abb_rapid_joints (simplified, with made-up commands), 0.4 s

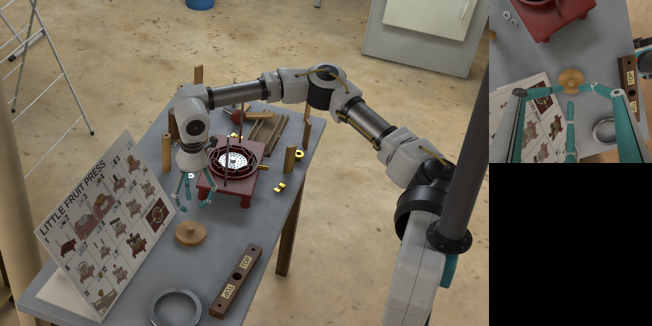R joints 103 35 -104 74 -81 85 86, 627 -162 127, 0 -1 -100, -66 75 -1, 36, tips 0 -24 199, 21 12 200, -21 12 199. Torso joints 333. Base. Camera 103 976 1378, 24 -71 -66, -92 -37 7
MoveAbsJ [102.6,35.3,-103.6,74.4,-80.9,84.9,86.1], v10, fine, tool0;
g_MoveTo 35.6;
Set_thumb [0.0,-23.9,199.1];
Set_index [21.2,12.0,199.6];
Set_middle [-21.0,12.1,199.5];
Set_torso [333.1];
Set_base [0.0,0.0,0.0];

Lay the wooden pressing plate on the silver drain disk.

MoveAbsJ [97.7,34.8,-104.7,74.2,-83.4,79.7,86.7], v150, fine, tool0;
Set_index [20.6,12.4,199.5];
Set_middle [-21.6,12.0,199.4];
Set_base [0.0,-0.1,0.0];
